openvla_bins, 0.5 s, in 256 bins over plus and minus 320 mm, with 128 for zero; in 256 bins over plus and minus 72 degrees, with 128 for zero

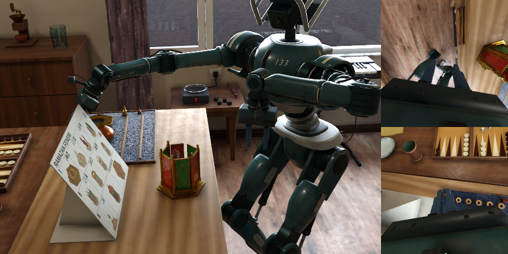R -434 -19 1751, -57 81 12, -38 -39 84, 7. L 208 52 1492, 3 91 42, -94 -11 32, 40. Base. Camera 880, -3 -91 -42

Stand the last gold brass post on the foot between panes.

162 108 134 127 120 124 0 128 128 128 128 128 128 93 128 128 128
